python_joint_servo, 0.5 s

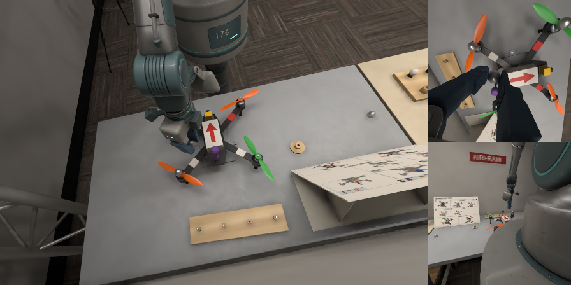R joints 31 50 89 -1 41 -74, 558 -318 191, 0 -1 -100, -69 73 0, 22. Torso joints 338. Base. Camera 846 -328 684, -45 10 -89, 45 89 -12
arm.servo_j([0.539, 0.867, 1.553, -0.014, 0.718, -1.284])
arm.gripper.move(0.022)
torso.move(0.338)
base.move(0.000, 0.000, 0.000)

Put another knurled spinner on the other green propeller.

arm.servo_j([0.342, 0.893, 1.501, -0.013, 0.740, -1.834])
arm.gripper.move(0.001)
